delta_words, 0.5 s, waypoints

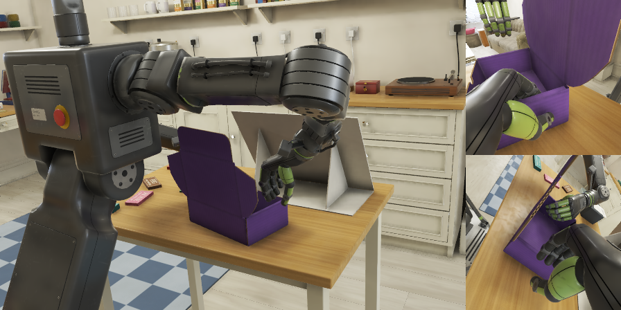R 72 410 973, -5 100 7, -72 -8 69, 26, tips 15 26 124, 21 67 126, 3 67 125, -12 68 121, -28 70 110. L -133 493 1173, -30 79 -54, -60 29 75, 2, tips 17 -40 123, 19 -59 125, 3 -56 125, -12 -54 121, -28 -55 109. Base. Camera 1335, -2 29 96, 100 8 0

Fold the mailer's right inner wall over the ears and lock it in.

R right 0 tipaway 0t500501500i500500500m500500500r500500500 L left 3 down 14 near 1 tipnear 3 tipleft 5 close 2t501481492i502511496m501507497r500501500l500500500 B500500500
